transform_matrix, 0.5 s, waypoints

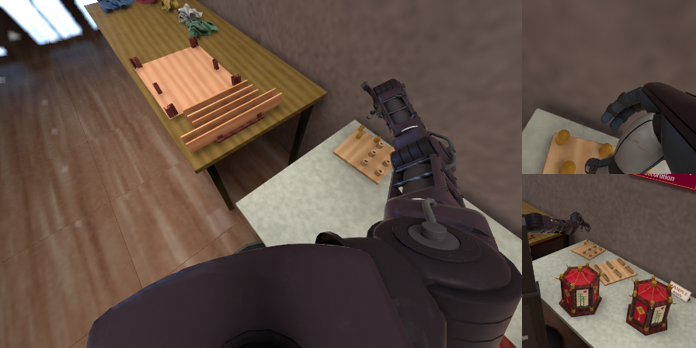R 542 -576 147, 17 -2 -99, 18 -98 5, 41, tips 12 12 104, 20 65 105, 5 66 105, -8 34 55, -18 33 50. Base. Camera 114 -17 661, 46 -10 -88, -21 -98 0
matrix: 0.969 0.182 0.166 0.542 0.188 -0.982 -0.023 -0.576 0.159 0.054 -0.986 0.147; gripper: 0.041; thumb: 0.012 0.012 0.104; index: 0.020 0.065 0.105; middle: 0.005 0.066 0.105; ring: -0.008 0.034 0.055; little: -0.018 0.033 0.050
base: 0.000 0.000 0.000

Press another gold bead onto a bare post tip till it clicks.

matrix: 0.969 0.182 0.166 0.542 0.188 -0.982 -0.023 -0.576 0.159 0.054 -0.986 0.077
